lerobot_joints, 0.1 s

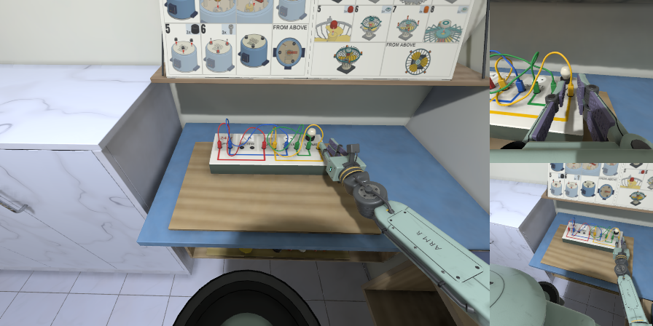R joints 107 94 -105 123 -31 -11 -63, 739 -270 917, 98 10 -16, 10 -99 2, 20. Torso joints 618. Base. Camera 237 1 1348, 70 2 -72, 2 -100 0
{"j1.pos": 106.9, "j2.pos": 93.7, "j3.pos": -104.8, "j4.pos": 122.6, "j5.pos": -30.7, "j6.pos": -11.1, "j7.pos": -63.4, "grip.pos": 16, "t1.pos": 617.7, "forward.pos": 0.0, "left.pos": 0.0, "turn_left.pos": 0.0}

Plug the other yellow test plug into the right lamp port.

{"j1.pos": 109.7, "j2.pos": 105.4, "j3.pos": -102.1, "j4.pos": 125.5, "j5.pos": -24.2, "j6.pos": -8.3, "j7.pos": -59.2, "grip.pos": 16, "t1.pos": 617.7, "forward.pos": 0.0, "left.pos": 0.0, "turn_left.pos": 0.0}
